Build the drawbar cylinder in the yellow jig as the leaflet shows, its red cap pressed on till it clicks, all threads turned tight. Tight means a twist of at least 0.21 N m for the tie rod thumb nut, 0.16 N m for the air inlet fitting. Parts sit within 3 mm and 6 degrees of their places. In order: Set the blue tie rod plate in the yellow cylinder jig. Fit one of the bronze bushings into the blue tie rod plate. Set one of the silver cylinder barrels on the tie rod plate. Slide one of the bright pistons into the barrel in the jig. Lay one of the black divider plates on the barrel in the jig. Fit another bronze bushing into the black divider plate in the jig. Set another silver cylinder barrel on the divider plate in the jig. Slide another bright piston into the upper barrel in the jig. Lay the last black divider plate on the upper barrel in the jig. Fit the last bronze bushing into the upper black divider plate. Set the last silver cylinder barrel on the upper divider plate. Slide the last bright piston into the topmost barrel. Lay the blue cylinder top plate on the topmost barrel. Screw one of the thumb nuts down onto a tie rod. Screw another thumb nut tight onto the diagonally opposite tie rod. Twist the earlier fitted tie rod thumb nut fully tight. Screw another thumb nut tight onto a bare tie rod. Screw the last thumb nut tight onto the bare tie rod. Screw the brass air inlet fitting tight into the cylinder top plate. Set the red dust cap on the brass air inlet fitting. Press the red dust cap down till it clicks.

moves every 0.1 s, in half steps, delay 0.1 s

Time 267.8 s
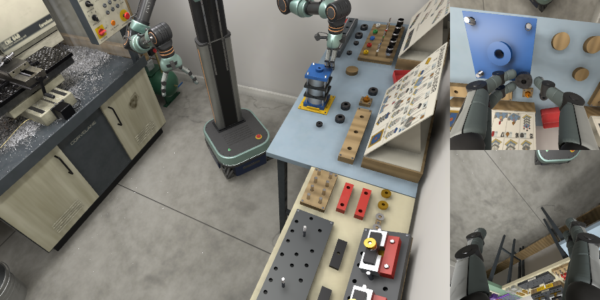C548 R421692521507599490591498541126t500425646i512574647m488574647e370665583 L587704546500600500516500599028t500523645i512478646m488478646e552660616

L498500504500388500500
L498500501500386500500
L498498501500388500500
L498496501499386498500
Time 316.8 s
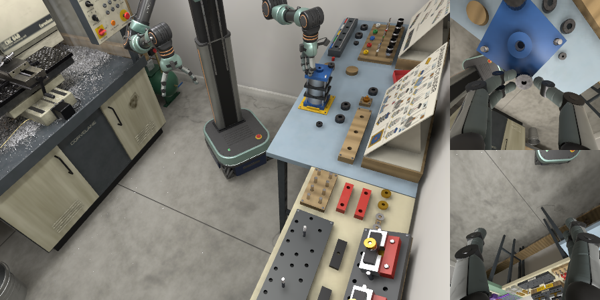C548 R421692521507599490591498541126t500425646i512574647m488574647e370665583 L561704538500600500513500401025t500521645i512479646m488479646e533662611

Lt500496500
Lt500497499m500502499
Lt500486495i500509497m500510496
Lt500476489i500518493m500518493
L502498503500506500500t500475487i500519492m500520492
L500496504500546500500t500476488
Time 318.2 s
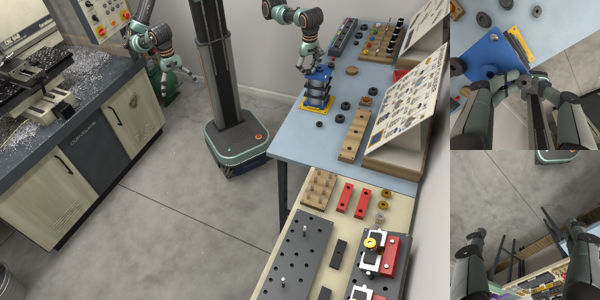C548 R421692521507599490591498541126t500425646i512574647m488574647e369665583 L560704538500600500403500477017t500518645i512483646m488483646e533663611

L500498504498616501500m500513495
L500496504500614500500t500484493
L500498504500614500500i500512496
L502498503500614500500
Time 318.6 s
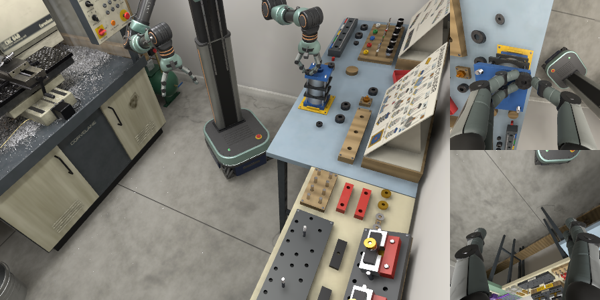C548 R421692521507599490591498541126t500425646i512574647m488574647e370665583 L560704538500600500418500558018t500518645i512483646m488483646e533663611

L502496503500614500500t500484494m500512496
L502498503500612500500
L502498503500614500500
L502498503500614500500
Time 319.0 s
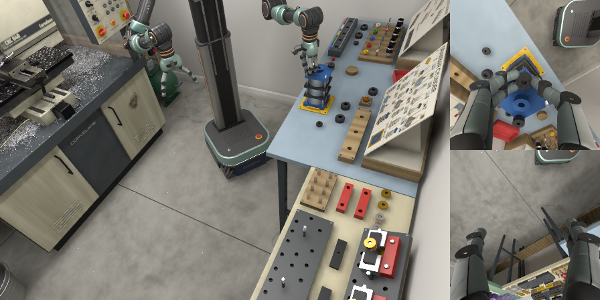C548 R421692521507599490591498541126t500425646i512574647m488574647e370665583 L561704538500600500498500600018t500518645i512483646m488483646e533663611

L501498502500614500500t500486494i500510496m500511496
L501498502500616500500
L501498502500614500500t500487495i500510497m500510497
L501498502500614500500
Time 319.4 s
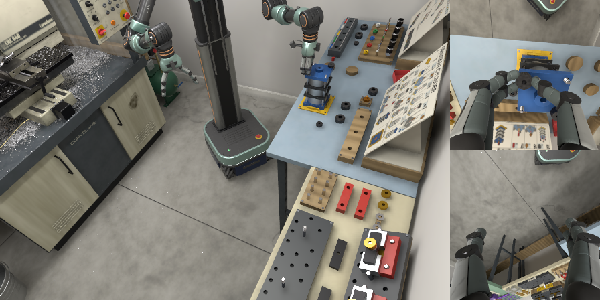C548 R421692521507599490591498541126t500425646i512574647m488574647e370665583 L561704538500600500565500576018t500518645i512483646m488483646e533663611

L501498502500614500500
L500498500500614500500
L500498500500616500500i500509497
L500498500500612500500
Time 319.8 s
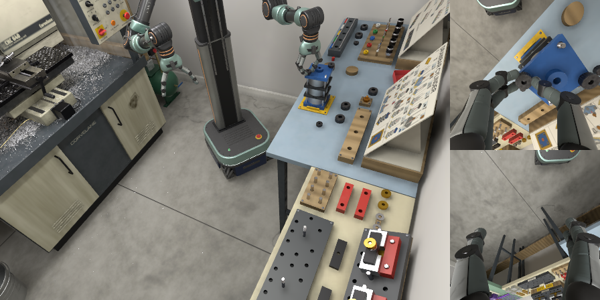C548 R421692521507599490591498541126t500425646i512574647m488574647e370665583 L561704538500600500600500491018t500518645i512483646m488483646e534663611

L500498500500612500500
L498498501500614500500t500488496m500509497
L498498501500606500500
L499498503500570500500
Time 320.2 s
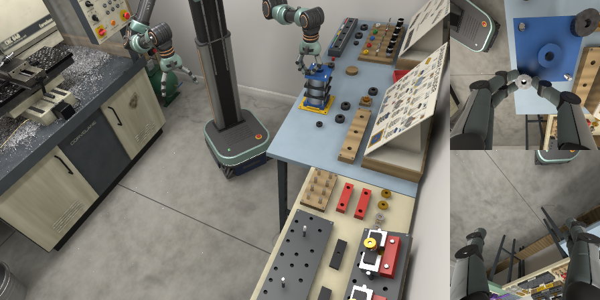C548 R421692521507599490591498541126t500425646i512574647m488574647e370665583 L561704538500600500562500422018t500518645i512483646m488483646e534662611

Lt500489495i500508497
L499498503500504500500t500489496m500508497
Lt500490496
Lt500492497i500506498m500506498
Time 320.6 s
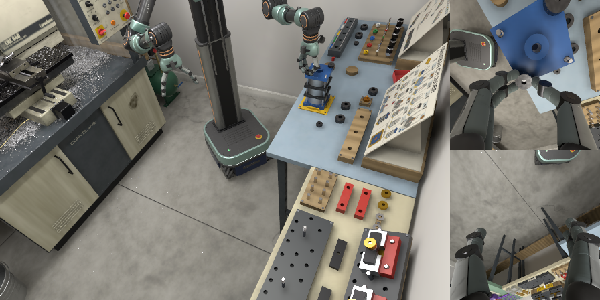C548 R421692521507599490591498541126t500425646i512574647m488574647e370665583 L561704538500600500553500415021t500519645i512482646m488482646e533662611

Lt500497499i500502499m500502499
Lt500501500i500499500m500499500
Lt500502500i500498500m500498500
Lt500503500i500497500m500497500
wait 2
Lm500499500
L502498503500492500500t500501500i500499500m500499500
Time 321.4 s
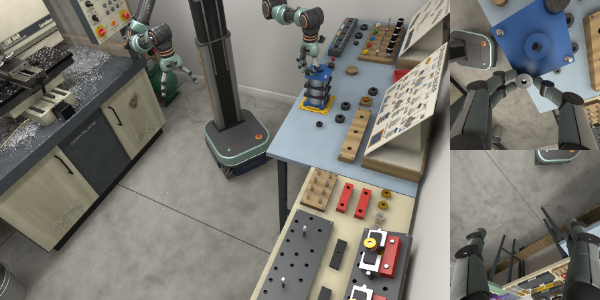C548 R421692521507599490591498541126t500425646i512574647m488574647e370665583 L561704538500600500553500415026t500522645i512479646m488479646e533662611

L502498503500454500500
L502498503500412500500
L502498503499392498500
L503498505499386498500
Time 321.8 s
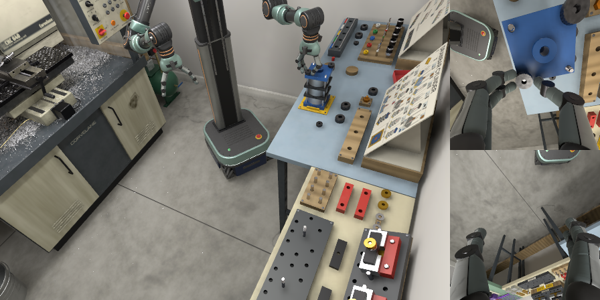C548 R421692521507599490591498541126t500425646i512574647m488574647e370665583 L561704538500600500584500445028t500523645i512478646m488478646e534662611

L500498504500386500500
L500498504500386500500
L500498504500384500500
L500498504498388501500
